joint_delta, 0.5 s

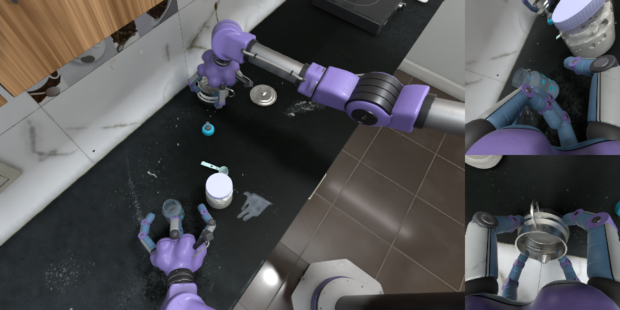R joints 60 27 29 33 -90 -19, 764 -650 906, 21 -21 -95, 91 41 11, 97, tips 0 -61 178, 66 1 179, 1 56 179, -58 0 179. L joints 50 -16 29 76 -66 22, 790 -172 907, 30 -87 -39, -95 -32 0, 120, tips 0 70 179, -27 0 110, 0 -70 179, 15 0 140. Camera 636 23 1671, 3 -47 -88, -99 -12 4

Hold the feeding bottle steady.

R501501496502508496492t500499500i501500500m500500501r500500501 L472503557489474535499t500500500i501500504m500500500r506500491
